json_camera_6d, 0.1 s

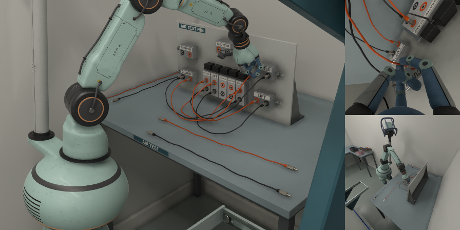R 303 -152 1641, 36 67 65, 63 -69 36, 13, tips 0 27 99, 7 -3 141, -8 -3 141. Base. Camera 778, -4 -90 -43
{"arm": {"position": [0.303, -0.152, 1.641], "rotation": [-0.687, -0.283, 0.669, 0.633, -0.686, 0.360], "gripper": 0.013, "thumb": [0.000, 0.027, 0.099], "index": [0.007, -0.003, 0.141], "middle": [-0.008, -0.003, 0.141]}, "base": [0.000, 0.000, 0.000]}

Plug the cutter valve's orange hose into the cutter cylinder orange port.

{"arm": {"position": [0.298, -0.151, 1.637], "rotation": [-0.687, -0.283, 0.669, 0.633, -0.686, 0.360], "gripper": 0.000, "thumb": [0.000, 0.027, 0.099], "index": [-0.004, 0.000, 0.136], "middle": [0.003, -0.001, 0.137]}, "base": [0.000, 0.000, 0.000]}
